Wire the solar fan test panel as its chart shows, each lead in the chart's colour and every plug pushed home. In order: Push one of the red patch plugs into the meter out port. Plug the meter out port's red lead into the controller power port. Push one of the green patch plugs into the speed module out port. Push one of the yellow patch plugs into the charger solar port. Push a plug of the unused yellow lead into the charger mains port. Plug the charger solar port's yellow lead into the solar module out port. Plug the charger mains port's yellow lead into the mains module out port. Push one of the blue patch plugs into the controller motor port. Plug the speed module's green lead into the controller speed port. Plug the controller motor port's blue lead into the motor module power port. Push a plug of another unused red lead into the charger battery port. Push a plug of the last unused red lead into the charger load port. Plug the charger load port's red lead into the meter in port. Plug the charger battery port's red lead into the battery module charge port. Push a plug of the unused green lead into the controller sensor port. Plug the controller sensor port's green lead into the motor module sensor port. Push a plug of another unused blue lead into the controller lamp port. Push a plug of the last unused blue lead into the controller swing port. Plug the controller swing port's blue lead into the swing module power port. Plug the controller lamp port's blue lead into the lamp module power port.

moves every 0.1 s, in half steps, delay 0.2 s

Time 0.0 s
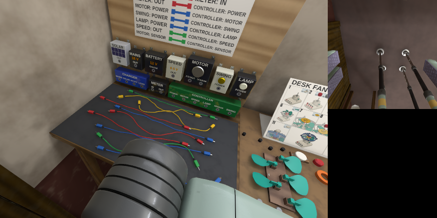C543 R496595260500600500593500462120e576558224

hold
B501501500
B504505500
B509511500
B513517500
B517522500
B521527500
B524530500
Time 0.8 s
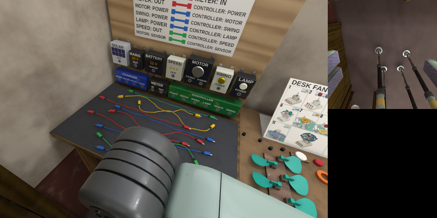C543 R494595265500600500593500462120e573558229

B527534500
B530537500
B531539500
B532541500
B533541500
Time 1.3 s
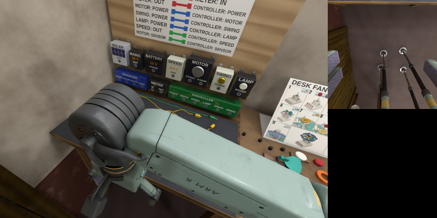C543 R483595284500600500593500462120e563558248

B533542500
B533542500
B532541500
B531539500
B529536500
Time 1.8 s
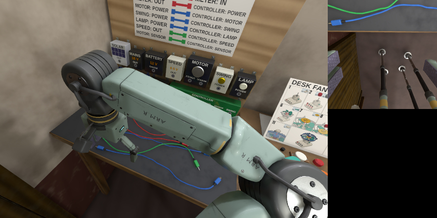C543 R469596309500600500593500462120e548558273

B525532500
B522528500
B519523500
B516519500
B511514500
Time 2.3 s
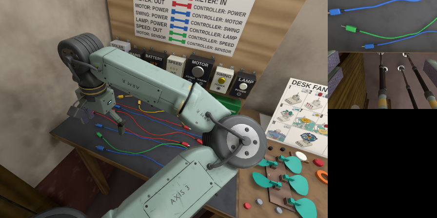C543 R457596330500600500593500462120e536558294

B506509500
hold
hold
hold
hold
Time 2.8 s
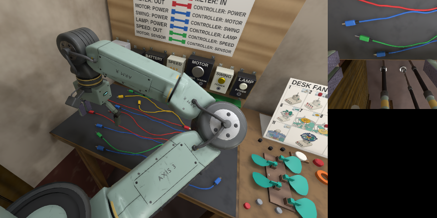C543 R452596338500600500593500462120e532558302

hold
hold
hold
R497502497499500502500
R490506492496504507500e504500495
R480510485491508514500e506500489
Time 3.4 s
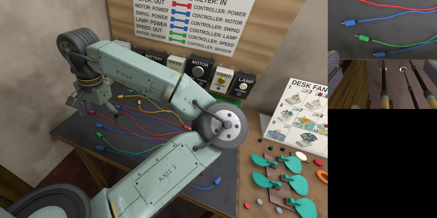C543 R453596337500600500593500462120e532558301

R470512477487510521500e509502484
R459512470482514528500e513504481
R449510464476522534500e516504476
R438504463472530541500e518506470
R432492465466536546500e520506464
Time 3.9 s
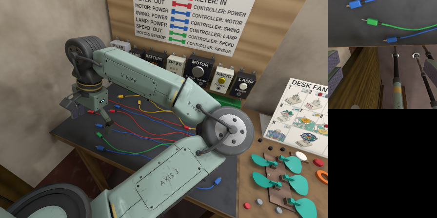C543 R445598331481598489587512453120e534558298

R426478469462544551500e522506459
R426464482457552553500e523508455
R432452501452558556500e522508452
R443444526448566557500e521510450
R458438550446572556500e522512446
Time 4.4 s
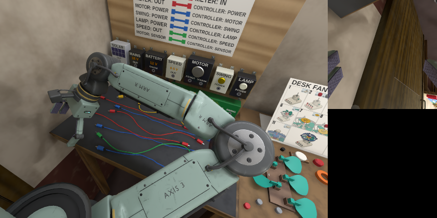C543 R425593324435572477552521417120e539559289

R480438573443576553500e520512446
R505446594439580552500e518510445
R533464605440580548500e516512444
R557482609441580544500e514512446
R576502607443576540500e511510449
